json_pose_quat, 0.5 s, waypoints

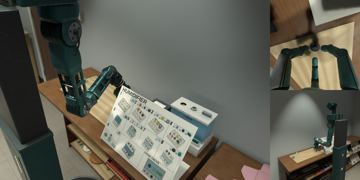R 406 38 52, 0 0 -100, -68 74 0, 40, tips 0 -29 153, 25 14 152, -24 14 152. Base. Camera -241 -630 752, 64 56 -52, 68 -73 5
{"arm": {"position": [0.406, 0.038, 0.052], "rotation": [0.002, 0.362, -0.932, 0.000], "gripper": 0.040, "thumb": [0.000, -0.029, 0.153], "index": [0.025, 0.014, 0.152], "middle": [-0.024, 0.014, 0.152]}, "base": [0.000, 0.000, 0.000]}

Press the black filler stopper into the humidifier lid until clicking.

{"arm": {"position": [0.405, 0.037, 0.041], "gripper": 0.030, "thumb": [0.000, -0.024, 0.153], "index": [0.021, 0.012, 0.152], "middle": [-0.020, 0.012, 0.152]}}
